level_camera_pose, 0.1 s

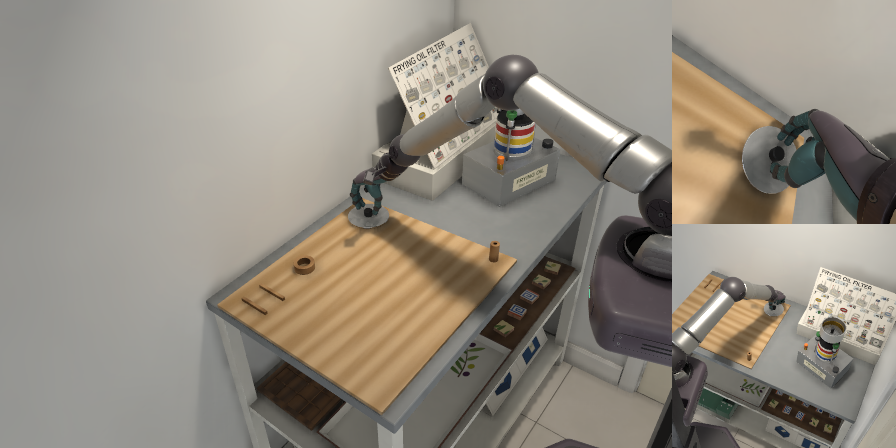R 16 862 1253, -2 100 1, -72 -2 69, 36, tips 15 21 124, 24 73 125, 7 72 125, -10 40 66, -21 39 59. Base. Camera 1769, -5 59 81, 100 8 0
R504715563498600501428498569036t500500500i500500500m500500500r500500500l500500500 B500500500

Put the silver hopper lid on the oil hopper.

R504718563498600501428498569036l499500499
